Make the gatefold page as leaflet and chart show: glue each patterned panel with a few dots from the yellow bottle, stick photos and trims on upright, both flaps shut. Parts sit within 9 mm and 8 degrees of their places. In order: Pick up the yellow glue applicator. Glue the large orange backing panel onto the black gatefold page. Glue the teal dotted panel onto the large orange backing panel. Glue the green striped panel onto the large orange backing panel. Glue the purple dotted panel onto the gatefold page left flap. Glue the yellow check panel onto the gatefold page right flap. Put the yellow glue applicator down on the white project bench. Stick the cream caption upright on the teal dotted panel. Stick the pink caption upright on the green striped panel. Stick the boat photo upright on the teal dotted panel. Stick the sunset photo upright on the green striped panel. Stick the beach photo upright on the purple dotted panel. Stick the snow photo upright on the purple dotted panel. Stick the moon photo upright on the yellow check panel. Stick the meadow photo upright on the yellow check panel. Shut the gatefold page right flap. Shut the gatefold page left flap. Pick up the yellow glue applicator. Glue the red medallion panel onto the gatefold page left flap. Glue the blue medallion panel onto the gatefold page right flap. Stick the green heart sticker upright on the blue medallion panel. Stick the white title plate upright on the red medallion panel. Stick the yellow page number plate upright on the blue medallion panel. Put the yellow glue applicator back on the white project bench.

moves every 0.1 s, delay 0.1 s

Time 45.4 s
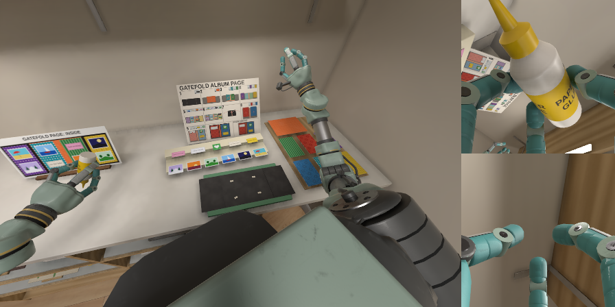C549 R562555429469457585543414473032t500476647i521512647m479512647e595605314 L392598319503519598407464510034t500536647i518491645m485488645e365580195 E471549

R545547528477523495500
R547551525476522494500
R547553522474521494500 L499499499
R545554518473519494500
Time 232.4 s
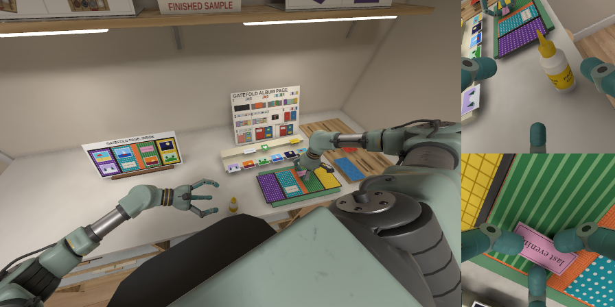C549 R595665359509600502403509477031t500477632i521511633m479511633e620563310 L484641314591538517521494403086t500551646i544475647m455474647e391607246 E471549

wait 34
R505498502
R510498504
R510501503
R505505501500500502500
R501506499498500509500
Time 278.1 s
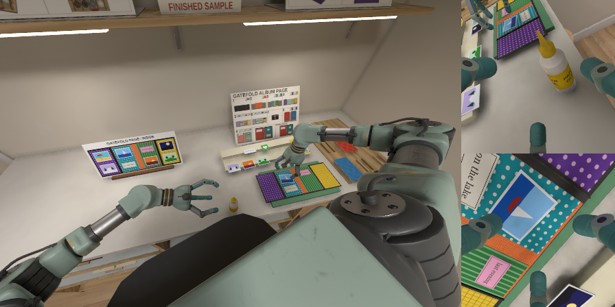C549 R572657359500600500463500593062t500461647i533519647m467519647e616565315 L484641314591538517521494403086t500551646i544475647m455474647e391607246 E471549

R501500495500478500500t500503499i496498499m504498499
R501499494500478500500t500511497i486492496m514492496
R501499494501478500500t500502500i498499500m502499500
R501499495501477500500t500511498i489494497m511494497
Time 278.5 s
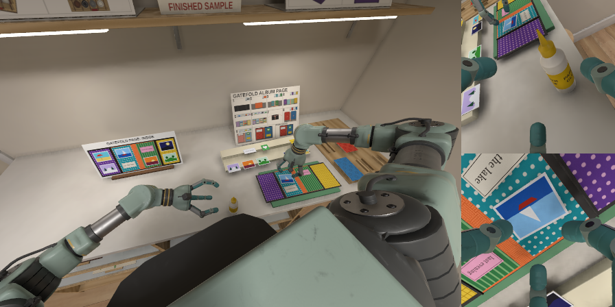C549 R572657357500600500442500581042t500469645i524514645m476514645e617565314 L484641314591538517521493403086t500551646i544475647m455474647e391607246 E471549

R501499495500477500500t500499501i504502502m496502502
R501499495500478500500
R501499494500478500500
R501500494500478500500
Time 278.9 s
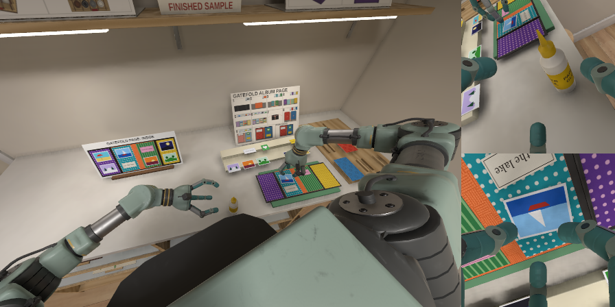C549 R573657356500600500419500558047t500469646i527516646m473516646e618564313 L484641314591538517521493403086t500551646i544475647m455474647e391607246 E471549

R501499495500478500500
R501499495500478500500
R501499495500478500500
R501500494500477500500
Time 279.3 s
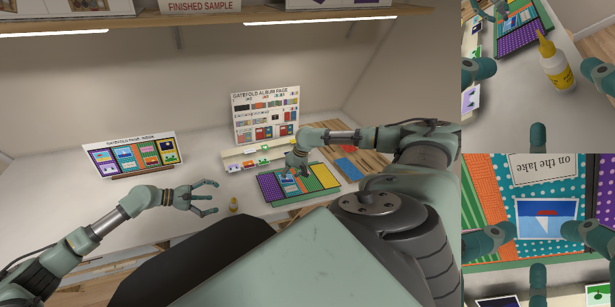C549 R573658354500600500407500537047t500469646i528516646m472516646e618564312 L484641314591538517521494403086t500551646i544475647m455474647e391607246 E471549

R501499494500477500500
R501499494501478500500
R501499495501478500500
R501499495500478500500
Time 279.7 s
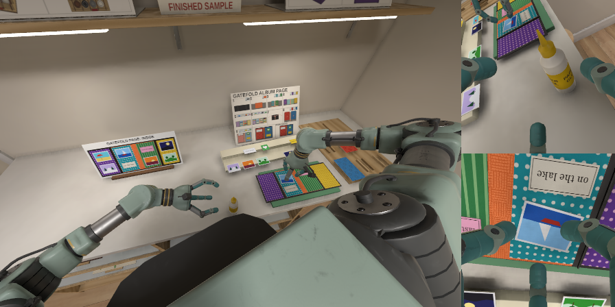C549 R574658353500600501400500505047t500469646i528516646m472516646e619563312 L484641314591538517521494403086t500551646i544475647m455474647e391607246 E471549

R501499496500482500500
R500499497500490500500
hold
hold
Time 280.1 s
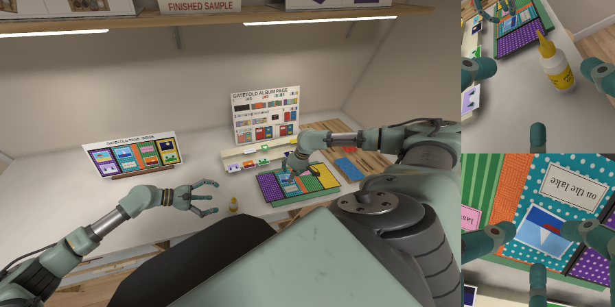C549 R574658352500600500400500492047t500469646i528516646m472516646e619563311 L484641315591538517521493403086t500551646i544475647m455474647e391607246 E471549

hold
Rt500492503i506504502m494504502
Rt500480504i520512504m480512504
Rt500460503i533519503m467519503
Rt500458498i533519499m467519499
Ri526515496m474515496
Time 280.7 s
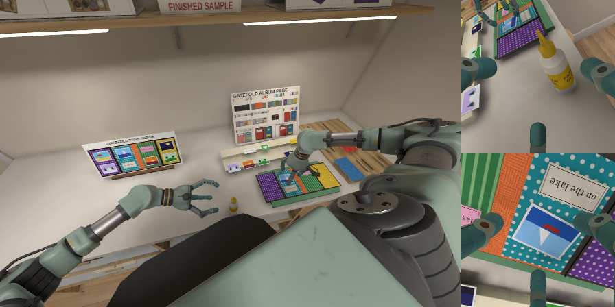C549 R574658352500600500400500493103t500439651i551530651m449530651e619563311 L484641315591538517521494403086t500551646i544475647m455474647e391607246 E471549

hold
Rt500495498
Rt500498499
hold
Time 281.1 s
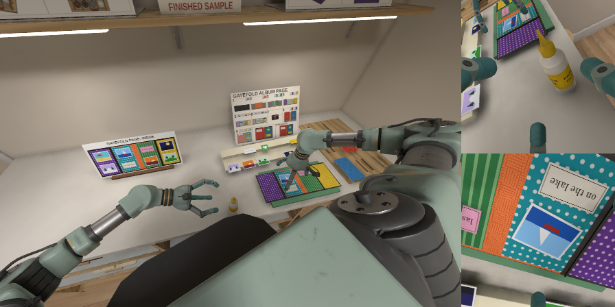C549 R574658352500600500400500493142t500418647i570541647m430541647e619563311 L484641314591538517521494403086t500551646i544475647m455474647e391607246 E471549

Rt500510500i495497499m505497499
Rt500514500i490494499m510494499
hold
Rt500508500i491494500m509494500
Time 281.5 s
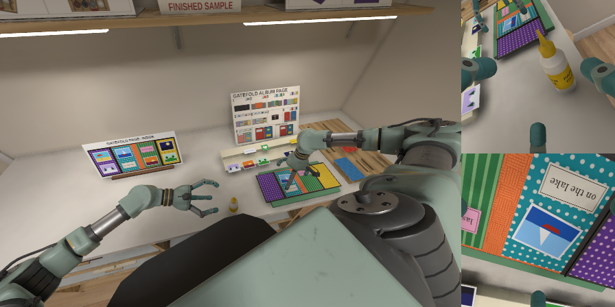C549 R574658352500600500400500493128t500429647i563537647m437536647e619563311 L484641314591538517521494403086t500551646i544475647m455474647e391607246 E471549

Rt500506500i490494500m510494500
Rt500505500i489494500m511494500
Rt500505500i490494500m510494500
Rt500506500i489494500m511494500
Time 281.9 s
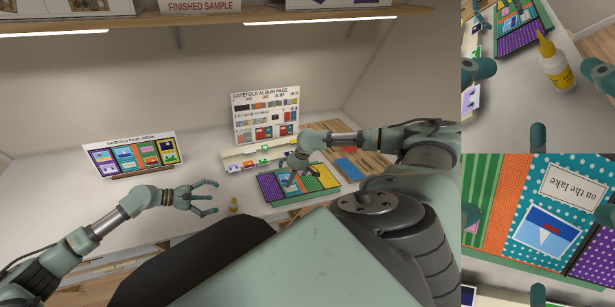C549 R574658352500600500400500493106t500437647i552530646m448530646e619563311 L484641314591538517521494403086t500551646i544475647m455474647e391607246 E471549

Rt500507500i489494500m511494500
Rt500508500i489494499m511494499
Rt500508500i490494494m510494494
Rt500509500i490494490m510494490
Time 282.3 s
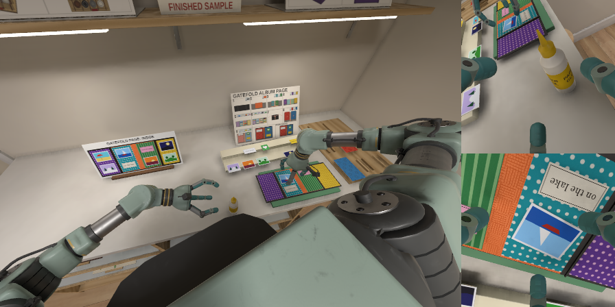C549 R574658352500600500400500493081t500445647i539523646m461523646e619563311 L484641314591538517521494403086t500551646i544475647m455474647e391607246 E471549

Rt500509500i490494488m510494488
Rt500511495i496498494m504498494
Rt500512491i497498495m503498495
Rt500512488
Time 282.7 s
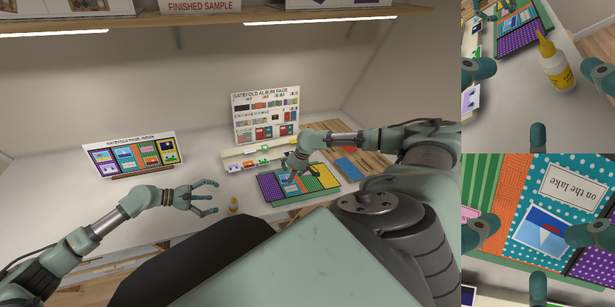C549 R574658352500600500400500493056t500458644i529517635m471517635e619563311 L484641314591538517521494403086t500551646i544475647m455474647e391607246 E471549

Rt500509494i497498498m503498498
Rt500507500i492495496m508495496
Rt500498503i501500500m499500500
Rt500499497
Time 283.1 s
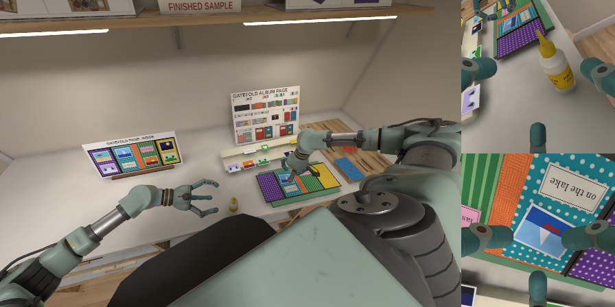C549 R574658352500600500400500493041t500469637i524514631m476513631e619563311 L484641314591538517521494403086t500551646i544475647m455474647e391607246 E471549

Ri504503502
Rt500501496m498502501
Rt500501498
hold
hold
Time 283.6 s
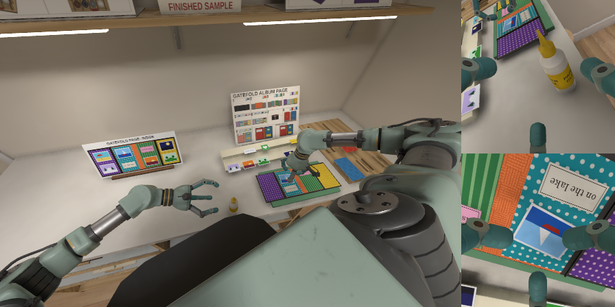C549 R574658352500600500400500493048t500468633i527516633m472516633e619563311 L484641314591538517521494403086t500551646i544475647m455474647e391607246 E471549

R500506498
R499514498
R499518498
R499516499
R500513499
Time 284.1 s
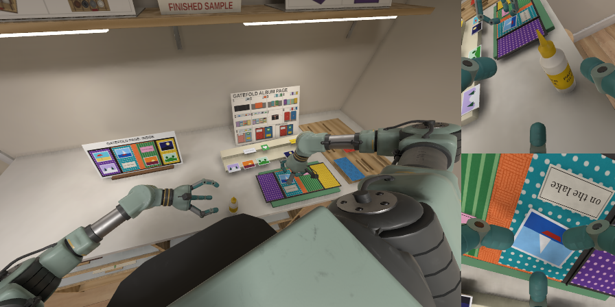C549 R574663352500600500400500493047t500468633i527516633m472516633e618566312 L484641315591538517521494403086t500551646i544475647m455474647e391607246 E471549

R500510499
R500506498
hold
hold
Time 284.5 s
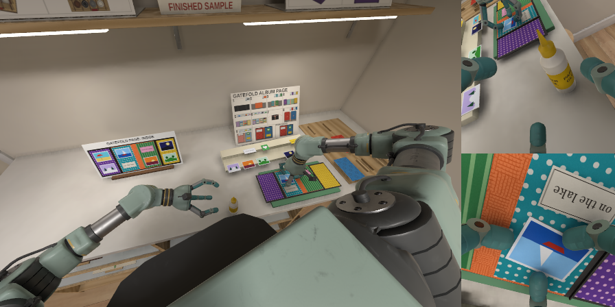C549 R574667352500600500400500493047t500468633i527516632m472516633e617568313 L484641315591538517521494403086t500551646i544475647m455474647e391607246 E471549

hold
Rt500503499i497498500m504498500
R499500499t500504499i496498500
Ri496498500m504498500
Rt500502500i496498500m504498500
